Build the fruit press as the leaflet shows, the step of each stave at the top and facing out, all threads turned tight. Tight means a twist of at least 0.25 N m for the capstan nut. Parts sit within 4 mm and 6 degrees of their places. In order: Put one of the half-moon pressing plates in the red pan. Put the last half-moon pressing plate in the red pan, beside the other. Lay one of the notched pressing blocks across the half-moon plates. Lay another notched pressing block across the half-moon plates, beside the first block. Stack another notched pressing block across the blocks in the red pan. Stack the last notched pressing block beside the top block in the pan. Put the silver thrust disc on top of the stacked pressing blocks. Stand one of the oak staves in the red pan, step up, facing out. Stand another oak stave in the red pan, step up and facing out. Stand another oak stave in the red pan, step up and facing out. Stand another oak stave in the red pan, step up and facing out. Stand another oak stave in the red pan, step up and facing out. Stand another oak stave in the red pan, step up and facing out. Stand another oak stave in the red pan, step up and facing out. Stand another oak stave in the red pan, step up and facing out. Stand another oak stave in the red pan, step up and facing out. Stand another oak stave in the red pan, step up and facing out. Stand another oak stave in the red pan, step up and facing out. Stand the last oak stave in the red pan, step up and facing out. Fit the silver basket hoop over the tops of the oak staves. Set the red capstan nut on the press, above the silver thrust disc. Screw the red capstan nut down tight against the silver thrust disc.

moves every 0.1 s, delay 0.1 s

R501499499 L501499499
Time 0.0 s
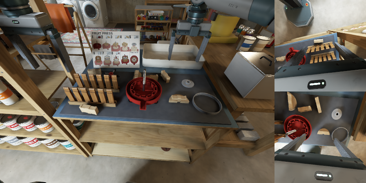C545 R557577386500600500599500486128e606521316 L419562342500600500401500514128e354509289 E508545

B503497501
B510491503
R502500499 B520481506
L504499501 B530472508
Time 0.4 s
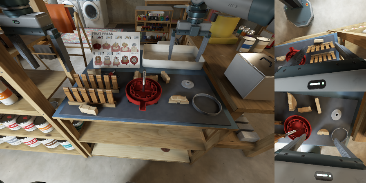C544 R558576386501600500599500486128e607521317 L420562343501600500401501514128e356509291 E508545

B538464510
B544459512
B547455513
B547455514
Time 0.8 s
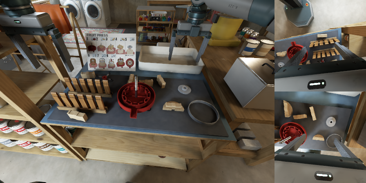C545 R558577386500600500599500486128e603521313 L420562343500600500401500514128e353508288 E508545

B545457513
B541462512
B535468510
B527475508
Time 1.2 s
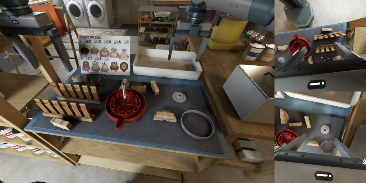C545 R557577385500600500599500486128e605521315 L419561342500600500401500514128e353509288 E508545

B517484504
hold
hold
hold
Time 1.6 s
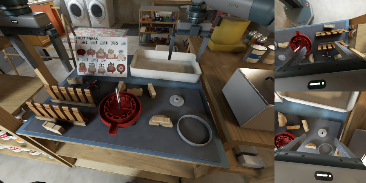C545 R557577385500600500599500486128e605521315 L419561341500600500401500514128e353509288 E508545

hold
hold
hold
hold
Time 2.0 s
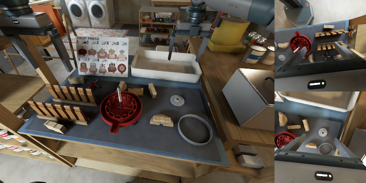C545 R558577386500600500599500486128e606521316 L419562342500600500401500514128e355509289 E508545

hold
hold
hold
hold
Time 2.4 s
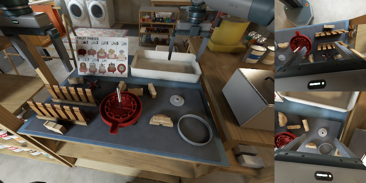C545 R558577386500600500599500486128e606521316 L419562342500600500401500514128e354509289 E508545

hold
hold
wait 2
R501503498e498506502 L501503498e501504502
R501508499e498511502 L501508499e502509502
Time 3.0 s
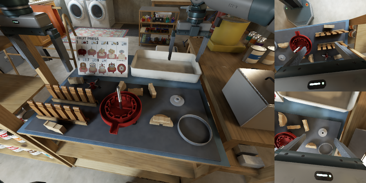C545 R557577386500600500599500486128e606521316 L419562342500600500401500514128e354509289 E508545

R501511499e498513502 L501511499e502511502
R501508499
hold
hold
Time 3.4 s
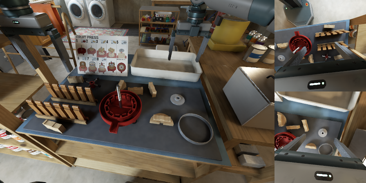C545 R558577386500600500599500486128e606521316 L419562342500600500401500514128e354509289 E508545

hold
hold
hold
E502500
E515502
